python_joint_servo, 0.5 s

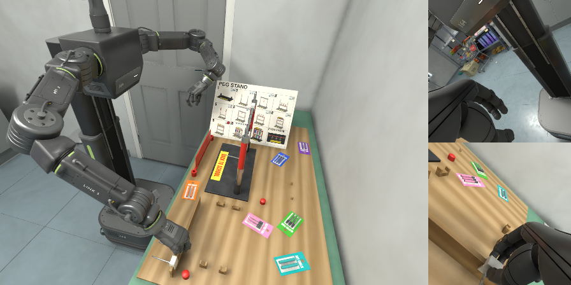R joints 77 71 -115 73 91 -15 8, 534 -506 66, 3 0 -100, 100 -2 3, 9, tips 13 27 104, 20 49 106, 6 49 105, -8 33 50, -18 33 45. L joints 89 47 -101 106 129 -73 -88, 382 112 212, -6 -6 -100, 73 68 -9, 21, tips 12 -23 105, 20 -57 106, 5 -57 105, -8 -34 55, -18 -33 50. Torso joints 810. Base. Camera 688 -805 706, -16 78 -60, 97 24 4
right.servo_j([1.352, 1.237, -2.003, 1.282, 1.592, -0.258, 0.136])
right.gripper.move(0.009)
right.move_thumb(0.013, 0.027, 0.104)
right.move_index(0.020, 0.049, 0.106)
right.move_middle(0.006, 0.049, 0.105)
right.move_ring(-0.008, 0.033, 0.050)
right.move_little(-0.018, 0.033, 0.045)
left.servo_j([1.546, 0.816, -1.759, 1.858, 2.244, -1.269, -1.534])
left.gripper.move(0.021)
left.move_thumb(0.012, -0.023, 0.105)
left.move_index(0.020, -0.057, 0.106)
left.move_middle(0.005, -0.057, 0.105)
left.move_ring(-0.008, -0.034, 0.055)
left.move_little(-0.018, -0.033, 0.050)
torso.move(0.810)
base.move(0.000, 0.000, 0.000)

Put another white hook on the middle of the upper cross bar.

right.servo_j([1.509, 1.350, -1.947, 1.509, 1.354, -0.456, 0.350])
right.gripper.move(0.000)
right.move_thumb(0.014, 0.042, 0.099)
right.move_index(0.018, 0.039, 0.102)
right.move_middle(0.005, 0.041, 0.102)
right.move_ring(-0.008, 0.034, 0.048)
right.move_little(-0.018, 0.034, 0.044)
left.servo_j([1.545, 0.816, -1.759, 1.856, 2.244, -1.269, -1.536])
left.move_thumb(0.012, -0.022, 0.105)
left.move_middle(0.005, -0.056, 0.105)
left.move_little(-0.018, -0.033, 0.049)
